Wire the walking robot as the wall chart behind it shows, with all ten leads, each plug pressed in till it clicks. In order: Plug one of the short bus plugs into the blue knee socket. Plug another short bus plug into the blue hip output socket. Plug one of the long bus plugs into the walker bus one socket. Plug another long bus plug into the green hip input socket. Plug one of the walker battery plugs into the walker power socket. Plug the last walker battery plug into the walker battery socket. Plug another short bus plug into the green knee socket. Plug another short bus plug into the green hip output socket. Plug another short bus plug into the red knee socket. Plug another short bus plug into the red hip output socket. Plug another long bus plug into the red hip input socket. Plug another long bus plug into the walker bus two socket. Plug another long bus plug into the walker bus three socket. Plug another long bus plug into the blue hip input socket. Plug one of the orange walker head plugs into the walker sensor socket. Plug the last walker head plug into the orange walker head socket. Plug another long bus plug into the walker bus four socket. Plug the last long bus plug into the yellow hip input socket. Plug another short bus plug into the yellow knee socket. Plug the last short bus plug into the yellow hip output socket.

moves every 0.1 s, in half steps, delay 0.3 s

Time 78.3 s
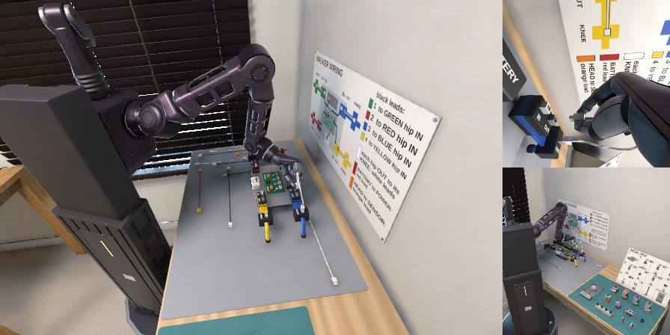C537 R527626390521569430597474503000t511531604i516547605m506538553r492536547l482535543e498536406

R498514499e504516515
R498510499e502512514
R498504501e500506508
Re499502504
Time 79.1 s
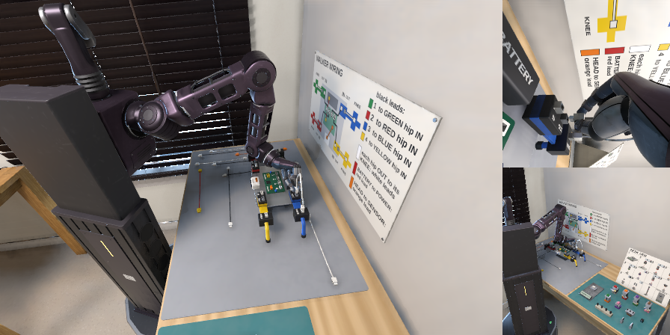C537 R527631390518568429596471496000t511531604i516547605m506538553r492536547l482535543e499540412

R500502500e499504513
R500506500501502498500e499508519
R500508500500504494500e501514518
R498508501501506489500e501518520
R498506499501506489500e502520516
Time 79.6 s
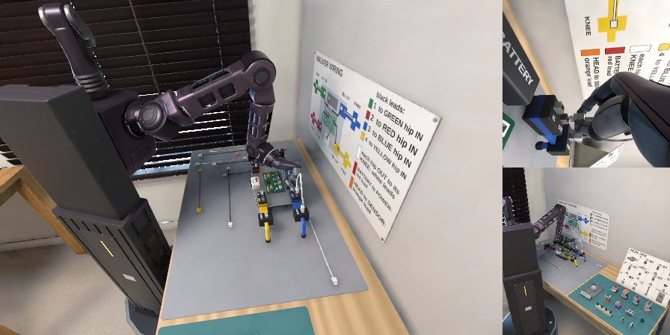C537 R527631390518568429596471496000t511531604i516547605m506538553r492536547l482535543e499540413

R498506499502504491500
hold
hold
hold
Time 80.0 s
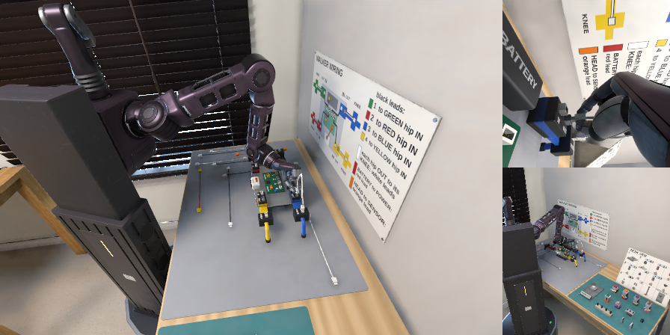C537 R527632390520568429593465492000t509532604i516547605m506538553r492536547l482535543e499544417

Rt505515494i500484493
R498506499500504494500t506518493i501481492e498514517
R498510499502508485500i502481491e499526527
R498510501502510483500t507518493e498528532
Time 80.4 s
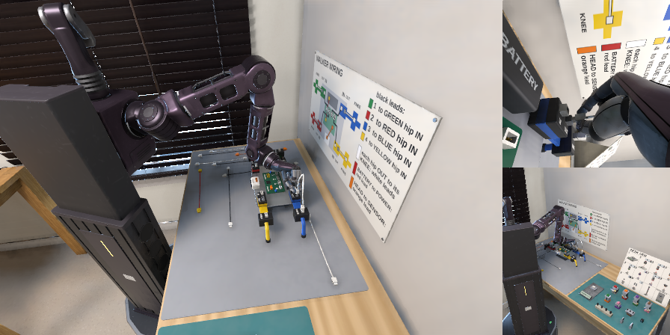C537 R527632390520568429593463492000t509532603i516547605m506538553r492536547l482535543e499544417

R498512501503508487500e498526525
Re498518517
R498506499501502498500
hold
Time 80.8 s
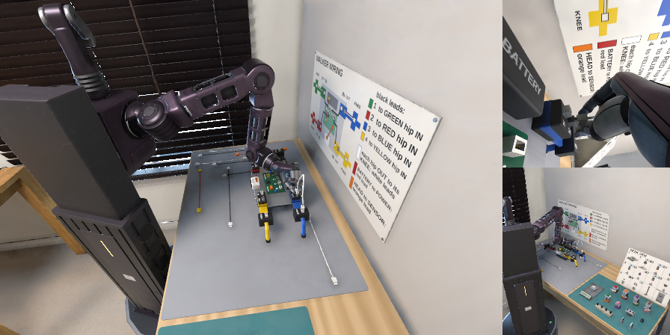C537 R527633390523566429588455487000t506533603i514547605m506538553r492536547l482535543e499548423

hold
R499500496
R499498496t507513495i503485494e495498512
R497498497t502505499i501495499
